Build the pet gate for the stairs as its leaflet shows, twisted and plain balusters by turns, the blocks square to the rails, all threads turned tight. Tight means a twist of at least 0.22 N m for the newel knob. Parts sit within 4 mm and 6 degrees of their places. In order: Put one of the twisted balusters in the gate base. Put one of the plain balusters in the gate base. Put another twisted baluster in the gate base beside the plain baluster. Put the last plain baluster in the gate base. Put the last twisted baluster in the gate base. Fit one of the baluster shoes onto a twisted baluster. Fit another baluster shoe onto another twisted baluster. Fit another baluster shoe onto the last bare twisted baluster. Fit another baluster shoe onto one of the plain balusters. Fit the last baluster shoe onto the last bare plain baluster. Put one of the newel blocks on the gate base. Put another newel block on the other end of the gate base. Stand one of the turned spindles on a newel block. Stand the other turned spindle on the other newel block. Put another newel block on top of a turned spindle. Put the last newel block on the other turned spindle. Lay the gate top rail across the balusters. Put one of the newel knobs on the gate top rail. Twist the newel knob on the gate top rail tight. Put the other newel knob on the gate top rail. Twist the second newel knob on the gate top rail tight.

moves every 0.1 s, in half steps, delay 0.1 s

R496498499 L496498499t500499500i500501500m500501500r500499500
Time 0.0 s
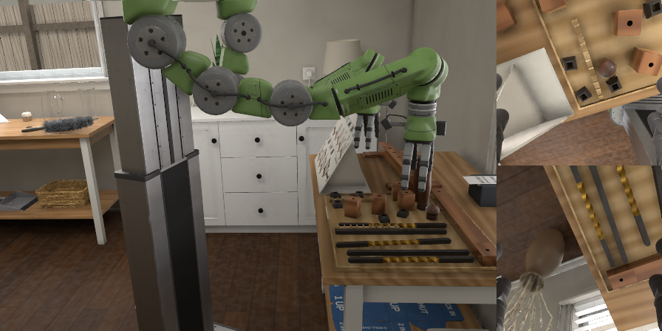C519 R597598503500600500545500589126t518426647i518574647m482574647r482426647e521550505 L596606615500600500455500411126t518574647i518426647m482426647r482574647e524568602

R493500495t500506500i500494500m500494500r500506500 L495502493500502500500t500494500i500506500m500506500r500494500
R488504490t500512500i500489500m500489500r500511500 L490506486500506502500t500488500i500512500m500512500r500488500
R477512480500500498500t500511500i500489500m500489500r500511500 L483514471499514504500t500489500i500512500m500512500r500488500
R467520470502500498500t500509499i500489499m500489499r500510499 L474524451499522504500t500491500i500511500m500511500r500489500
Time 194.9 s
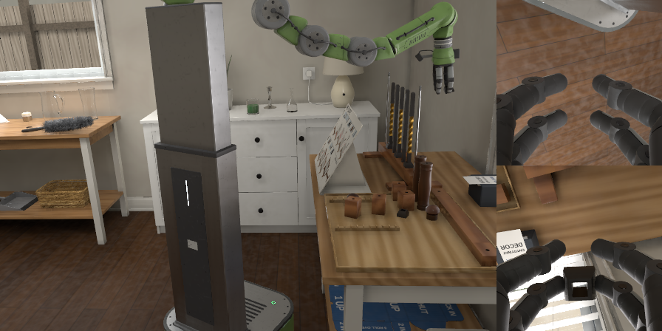C519 R673572654512599510522487597021t518481647i518518647m482520647r482480647e592535638 L417702696481593470478466409020t518518646i518482646m482482646r482518646e439581673

B495492516
B495492515
B496493514
B496494512
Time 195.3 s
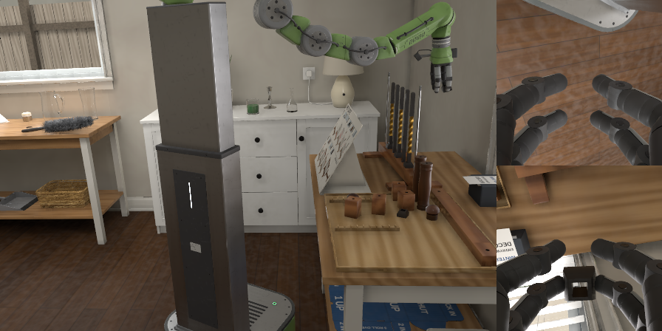C519 R673572660512599511517487598021t518481647i518518647m482520647r482480647e593535641 L416702690483593469482466408020t518518646i518482646m482482646r482518646e439581668

B497495510
Rr500534484 B498496507
Rm500466483r500534483 B499498505
hold
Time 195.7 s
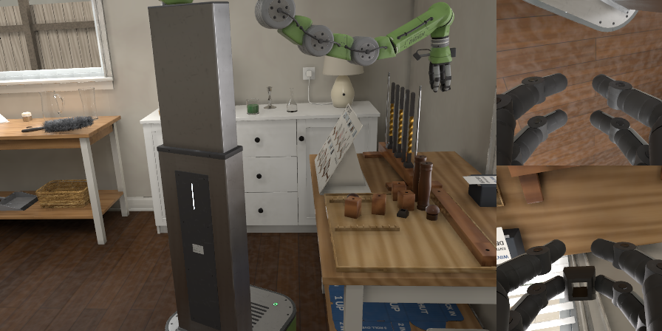C519 R674572664512599511515487598021t518481647i518518647m482520647r482480647e595535642 L415702687484593468485466407020t518518646i518482646m482482646r482518646e439581665

B499499502
B499498503
B498497506
B497496509
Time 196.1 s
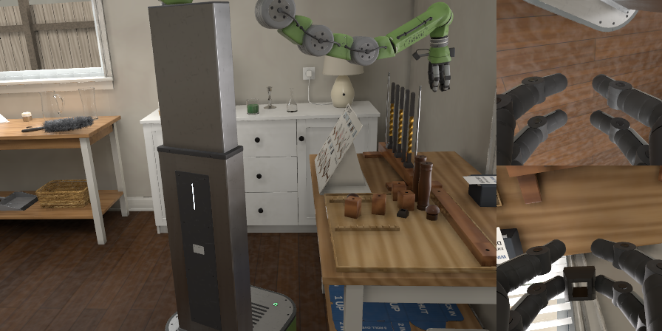C519 R674572665512599511514487598021t518481647i518518647m482520647r482480647e595535643 L415702686484593468485466407020t518518646i518482646m482482646r482518646e439581664

Rr500535483 B496494512
Rm500465483 B495493513
B495492515
Rm500465482r500535482 B495492516
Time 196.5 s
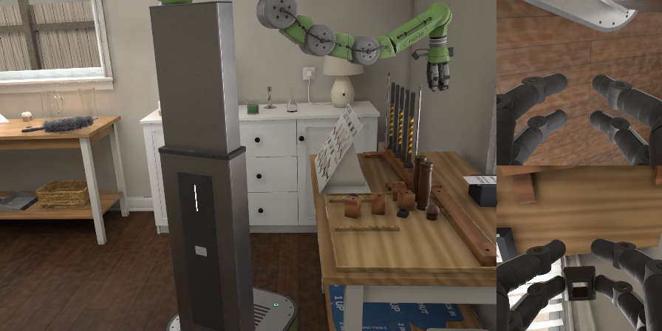C519 R674572670511599511510487599021t518481647i518518647m482520647r482480647e596535644 L415702681485593468489466407020t518518646i518482646m482482646r482518646e440581660

B495491517
B495491517
B495492517
B495492516
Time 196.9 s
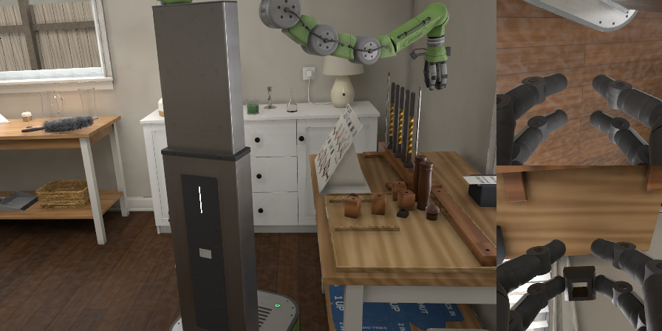C519 R674572676511599512505487599021t518481647i518518647m482520647r482480647e597535647 L415702675487593467493466406020t518518646i518482646m482482646r482518646e441581655

Rm500464482 B495493515
B495493513
B496494511
B497495509
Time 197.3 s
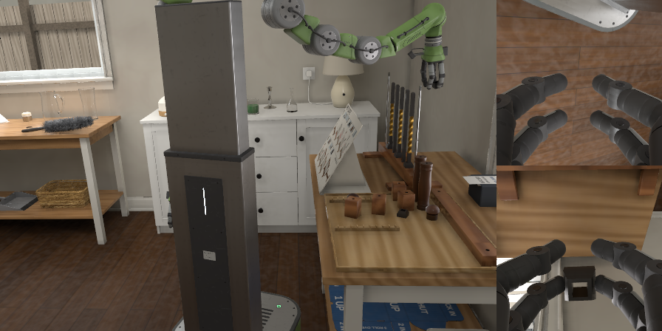C519 R674572682510599512501487599021t518481647i518518647m482520647r482480647e598535649 L415702669488593466497466406020t518518646i518482646m482482646r482518646e441581651

B498497507
hold
Rm500464481r500536481 B499499502
B499498505
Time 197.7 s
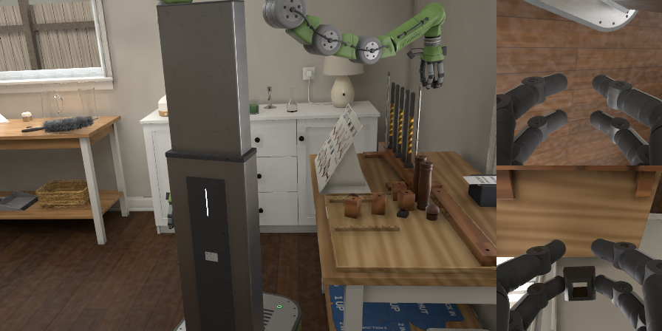C519 R674572684510599513500487599021t518481647i518518647m482520647r482480647e599535650 L415702667489593466499466406020t518518646i518482646m482482646r482518646e442581649

B498496508
B497496508
hold
hold
